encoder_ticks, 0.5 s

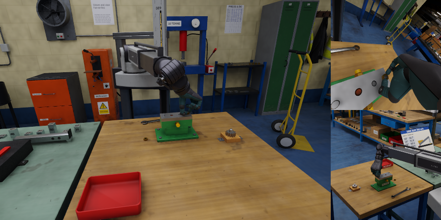R joints -29 87 221 34 -102 -110, 565 396 95, 0 0 -100, -79 61 0, 0, tips 17 33 104, 19 61 104, 7 32 69, -8 28 66, -17 31 57. Torso joints 709. Base. Camera 1295 414 394, -92 -15 -36, -15 99 -2
1718,3042,221,2439,891,792,0,17,33,104,19,61,104,7,32,69,-8,28,66,-17,31,57,709,0,0,2048

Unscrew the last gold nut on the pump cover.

1728,3037,121,2430,1247,1289,4,17,29,104,18,65,105,7,32,69,-8,28,64,-16,31,57,709,0,0,2048
